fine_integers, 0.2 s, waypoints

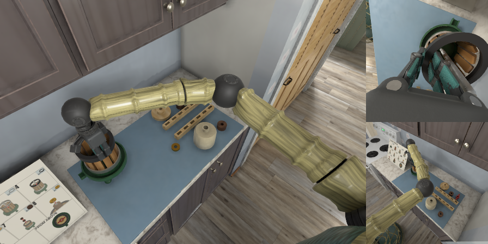R 845 90 224, 0 -2 -100, 100 -2 0, 19. Base. Camera 336 187 923, 42 -46 -78, -74 -68 0
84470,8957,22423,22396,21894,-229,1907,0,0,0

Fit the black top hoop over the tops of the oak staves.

84470,8957,21823,22377,21868,-171,19,18,0,3
